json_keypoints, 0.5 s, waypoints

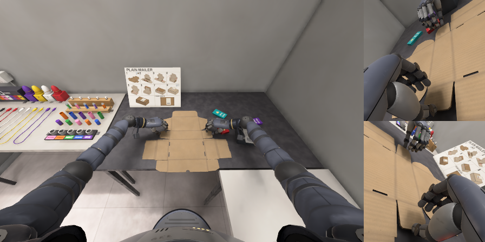R 607 -184 36, 13 40 -91, 27 87 42, 28, tips 14 22 125, 21 65 126, 4 65 125, -12 66 122, -28 68 109. L 604 121 43, 11 -33 -94, -29 89 -35, 30, tips 13 -20 126, 21 -65 125, 4 -65 125, -12 -66 122, -28 -68 109. Base. Head 0 48. Camera 129 0 671, 67 0 -74, 0 -100 0
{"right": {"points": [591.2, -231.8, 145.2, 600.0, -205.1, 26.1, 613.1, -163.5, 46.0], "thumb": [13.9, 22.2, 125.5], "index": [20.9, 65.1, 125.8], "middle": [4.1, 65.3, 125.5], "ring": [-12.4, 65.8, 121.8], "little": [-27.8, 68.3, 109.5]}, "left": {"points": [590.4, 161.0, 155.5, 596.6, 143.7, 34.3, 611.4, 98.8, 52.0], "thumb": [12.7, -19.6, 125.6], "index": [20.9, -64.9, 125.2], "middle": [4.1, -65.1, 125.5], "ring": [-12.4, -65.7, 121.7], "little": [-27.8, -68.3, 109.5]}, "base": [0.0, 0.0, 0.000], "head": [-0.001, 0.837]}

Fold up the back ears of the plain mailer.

{"right": {"points": [602.2, -182.4, 172.8, 603.1, -179.8, 51.7, 612.9, -148.6, 57.0], "thumb": [17.7, 36.3, 122.4], "index": [21.0, 65.1, 125.8], "middle": [4.1, 65.6, 125.5], "ring": [-12.5, 65.7, 121.8], "little": [-27.7, 68.2, 109.4]}, "left": {"points": [605.4, 99.0, 177.8, 600.6, 112.9, 57.5, 611.5, 80.3, 58.2], "thumb": [17.8, -37.7, 121.8], "index": [21.0, -64.2, 125.2], "middle": [4.1, -65.4, 125.5], "ring": [-12.5, -65.7, 121.7], "little": [-27.7, -68.2, 109.4]}}
